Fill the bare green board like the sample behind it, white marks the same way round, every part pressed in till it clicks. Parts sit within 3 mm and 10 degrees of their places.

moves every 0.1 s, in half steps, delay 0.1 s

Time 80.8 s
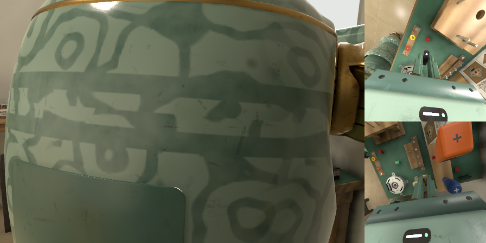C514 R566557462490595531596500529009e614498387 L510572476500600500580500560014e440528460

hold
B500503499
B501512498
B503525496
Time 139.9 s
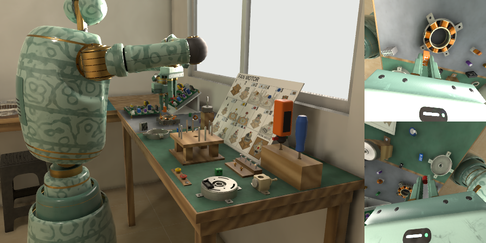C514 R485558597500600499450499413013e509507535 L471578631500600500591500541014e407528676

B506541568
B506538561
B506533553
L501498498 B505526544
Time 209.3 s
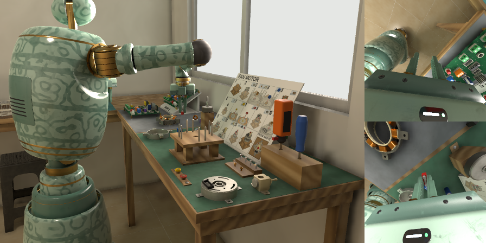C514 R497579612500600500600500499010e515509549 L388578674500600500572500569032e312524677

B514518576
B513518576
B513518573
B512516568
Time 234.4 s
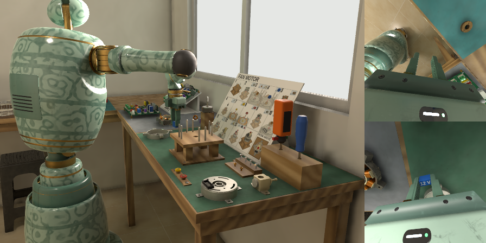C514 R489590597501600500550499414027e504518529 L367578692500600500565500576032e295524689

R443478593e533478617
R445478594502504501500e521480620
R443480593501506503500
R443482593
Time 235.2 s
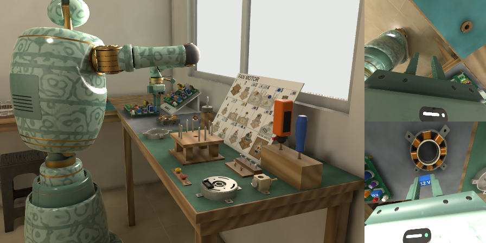C514 R465581639500600499544500410027e505512581 L367578692500600500565500576032e295524689

R445480594502506501500e458488599
R444482595
R446480596503504499500
R447480594503504499500
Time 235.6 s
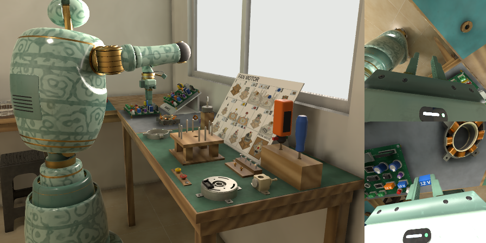C514 R453577660500600500540499409027e495510602 L367578692500600500565500576032e295524689

R445480594502504501500
R445482594502506501500
R446488596503506499500
R447504594
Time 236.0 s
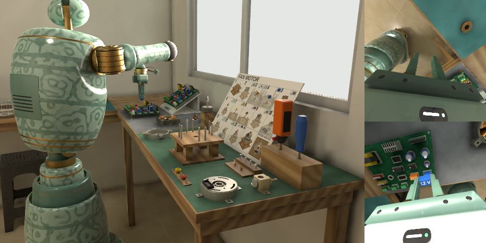C514 R440573681500600500537499407027e478509620 L367578692500600500565500576032e295524689

R450522587502504501500
R465542565
R480556542503502499500
R492554521
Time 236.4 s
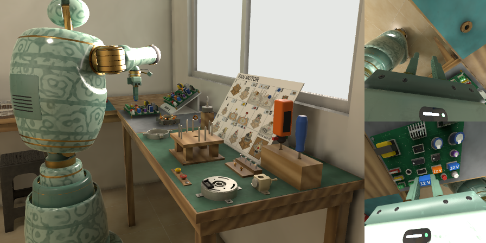C514 R432580694500600499535499406027e463514629 L367578692500600500565500576032e295524689

R501542507
R504522502
hold
R501500498
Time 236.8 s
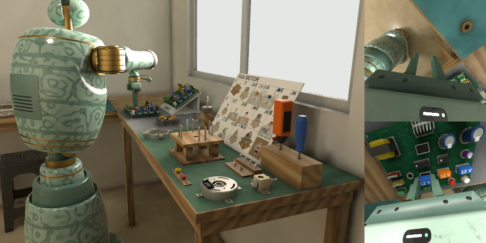C514 R431587696500600500535500406027e459520630 L367578692500600500565500576032e295524689

hold
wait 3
R501510498
R502520496
R499522497
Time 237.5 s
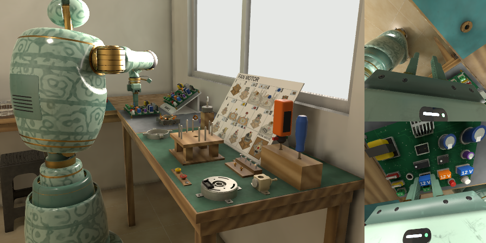C514 R432589696500600500535500406027e459521630 L367578692500600500565500576032e295524689

R495518497
R495516497
R497522496
R497524496
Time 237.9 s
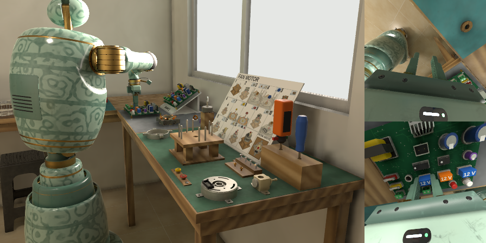C514 R432590696501600501534500406027e458522630 L367578692500600500565500576032e295524689

hold
hold
R496508498
R498494499
R498486499
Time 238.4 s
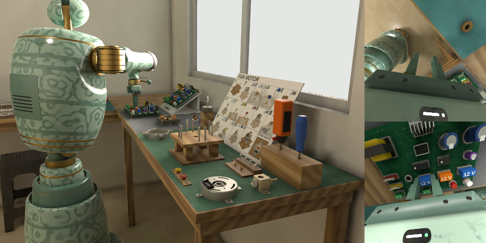C514 R431590696501600500535500406027e458522630 L367578692500600500565500576032e295524689

R499482497
hold
hold
hold
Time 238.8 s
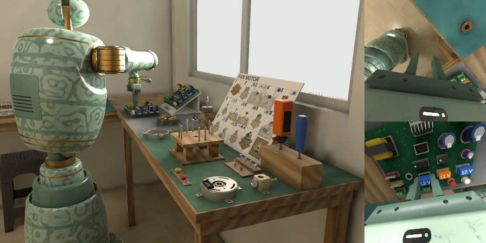C514 R431588696500600500535500406027e459520630 L367578692500600500565500576032e294524689

hold
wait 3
R502504501
R502510501499500502500
R498514499
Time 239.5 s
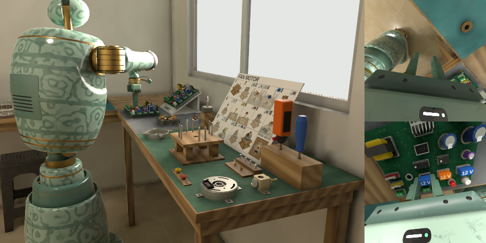C514 R432589696500600500535500406027e459521630 L367578692500600500565500576032e295524689

R494516499
R496518498
R502518496
hold
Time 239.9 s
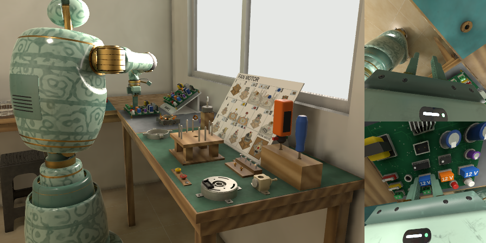C514 R431592696500600500535501406027e458523630 L367578692500600500565500576032e295524689

hold
R501520498
R501526498
R501528498
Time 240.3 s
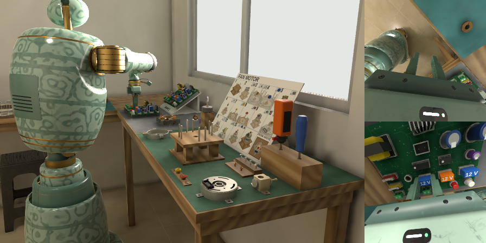C514 R431592696500600501535501406027e458523630 L367578692500600500565500576032e295524689

R501524498
R501510498
R501496498
R501492498
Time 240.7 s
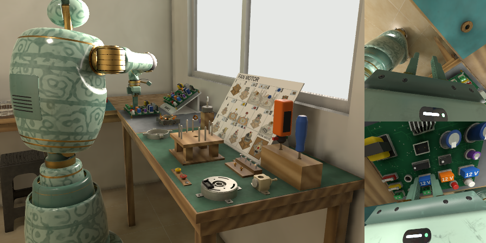C514 R431592696500600500535500406027e458523630 L367578692500600500565500576032e295524689

hold
hold
hold
R501492498500498500513
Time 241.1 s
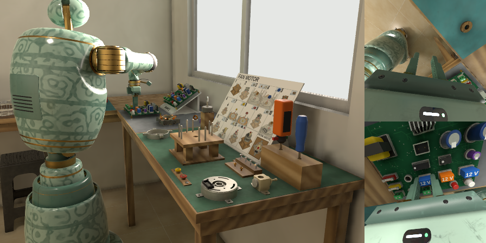C514 R431592696500600500535500406027e458523630 L367578692500600500565500576032e294524689

hold
hold
hold
R499496497
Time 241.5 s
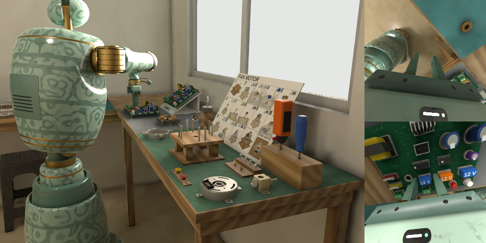C514 R431591696500600500535500406040e458522630 L367578692500600500565500576032e295524689

R502470496
R511444492500496500500
R533434478500484500500
R555438462500472500500
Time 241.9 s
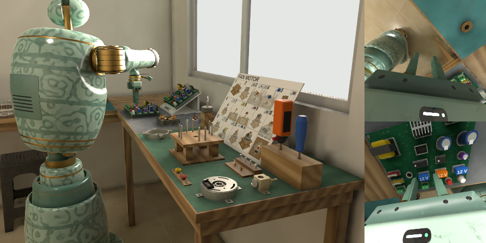C514 R434581694500600500540500408040e464515628 L367578692500600500565500576032e295524689

R574458451499464502500
R583482442499460502500
R586502439500458500500
R588508440498456499500
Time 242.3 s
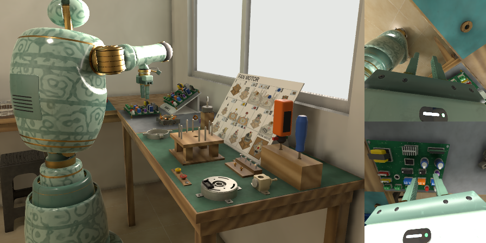C514 R451576682500600501565501424040e482510617 L367578692500600500565500576032e294524689

R588512440498456499500
R588510440500458500500
R588510440500458500500
R585510441498458499500
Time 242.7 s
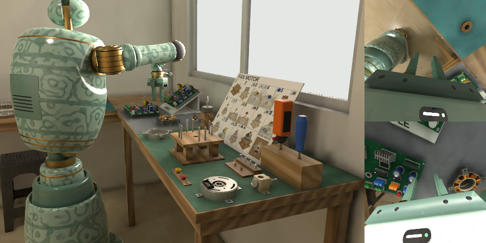C514 R471578669500600501586501449040e495509602 L367578692500600500565500576032e294524689

R585510441498458499500
R585510441500458500500
R587510441500458500500
R587510441500456500500
